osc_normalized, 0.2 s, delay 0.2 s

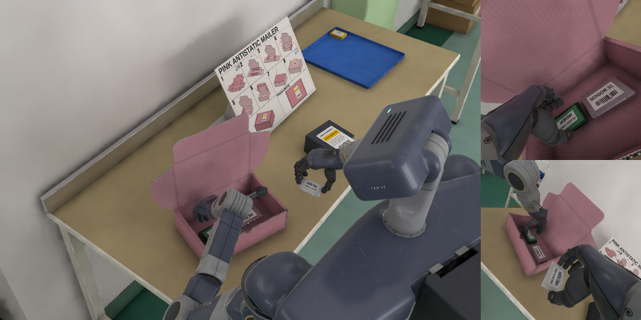R 447 -189 173, 17 12 -98, 80 56 21, 55, tips 15 8 124, 21 78 126, 4 78 126, -12 71 122, -28 73 109. L 557 50 50, 3 0 -100, -100 1 -3, 52, tips 15 -13 125, 21 -80 126, 4 -80 125, -13 -81 121, -27 -83 109. Base. Camera -288 540 1241, 60 -40 -69, -55 -83 1

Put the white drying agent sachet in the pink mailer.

[0.203, 0.250, -0.070, -0.027, 0.099, -0.291, 0.17, 0.000, 0.000, 0.000, 0.000, 0.000, 0.000, 0.000, 0.000, 0.000, 0.000, 0.000, 0.000, 0.000, 0.000, 0.000, -0.088, 0.129, 0.195, -0.002, -0.031, -0.135, -0.09, 0.000, 0.000, 0.000, 0.000, 0.000, 0.000, 0.000, 0.000, 0.000, 0.000, 0.000, 0.000, 0.000, 0.000, 0.000, 0.000, 0.000, 0.000]
